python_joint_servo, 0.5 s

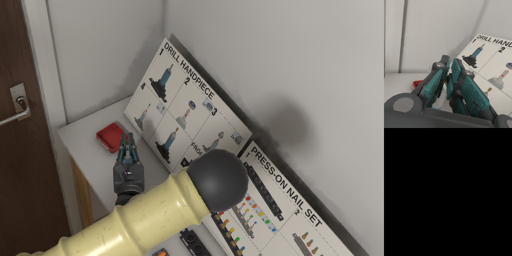R joints 118 28 17 129 -52 73 -24, 684 -75 165, 75 66 0, 66 -75 1, 7. Torso joints 701. Camera -33 -706 1505, 52 31 -80, 58 -81 7
arm.servo_j([2.067, 0.488, 0.291, 2.246, -0.914, 1.270, -0.427])
arm.gripper.move(0.007)
torso.move(0.701)

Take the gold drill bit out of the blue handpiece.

arm.servo_j([2.072, 0.488, 0.291, 2.250, -0.911, 1.269, -0.428])
arm.gripper.move(0.000)
